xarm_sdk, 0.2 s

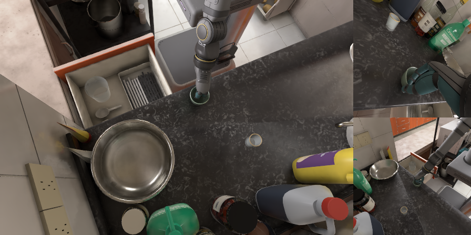R 246 413 239, -5 -7 -100, 54 84 -8, 0, tips 16 26 106, 17 36 97, 4 36 95. Camera 472 628 950, -15 -22 -96, -91 42 5
arm.set_servo_cartesian([246.3, 413.2, 238.8, -175.3, -0.1, 147.1])
arm.set_gripper_position(0)
arm.move_thumb(16.2, 25.7, 106.2)
arm.move_index(16.9, 35.8, 97.1)
arm.move_middle(4.1, 35.8, 95.0)

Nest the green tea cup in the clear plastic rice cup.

arm.set_servo_cartesian([246.4, 412.8, 258.3, -175.2, -0.1, 147.1])
arm.move_thumb(11.2, 46.1, 99.2)
arm.move_index(16.7, 27.5, 91.6)
arm.move_middle(5.1, 32.8, 92.5)
